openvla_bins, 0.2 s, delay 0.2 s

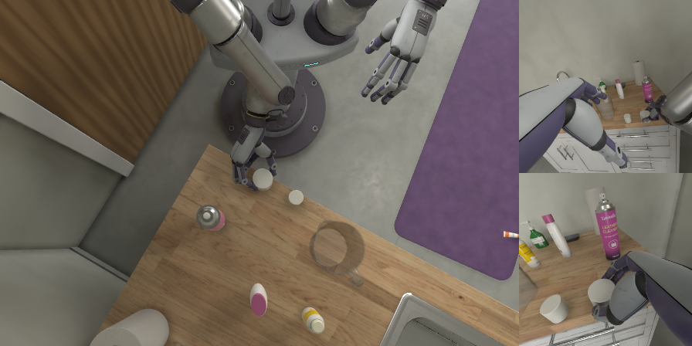R 6 15 1042, 40 71 57, -83 55 -10, 47, tips 17 19 137, 25 82 138, 6 82 138, -11 29 77. L 233 -214 816, -40 41 82, 12 -86 50, 106, tips 17 12 136, 28 -115 137, 5 -116 138, -18 -116 134. Camera 1054, 0 -18 -98

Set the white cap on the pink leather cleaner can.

121 126 101 128 128 128 77 128 128 128 128 128 128 128 128 128 128 128 127 128 128 128 128 128 128 255 128 128 128 128 128 128 128 128 128 128 128 128
